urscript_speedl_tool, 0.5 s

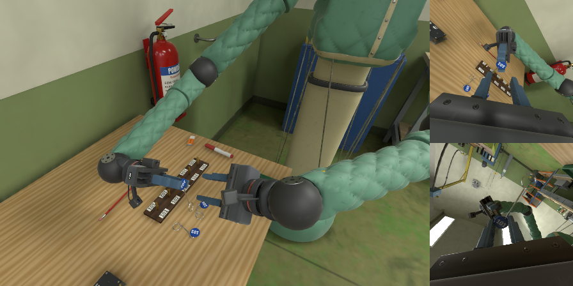R -76 433 381, 92 -12 -37, 35 65 67, 28. L -11 410 350, -74 43 51, 23 -56 80, 39. Camera 640, 1 62 78, 100 -2 0

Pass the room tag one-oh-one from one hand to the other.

speedl(in_tool([0.033, -0.011, -0.070, -0.31, 0.57, 0.22]), a=5) # right
rq_move(197) # right
speedl(in_tool([-0.016, 0.016, -0.037, 0.55, -0.26, -0.14]), a=5) # left
rq_move(164) # left
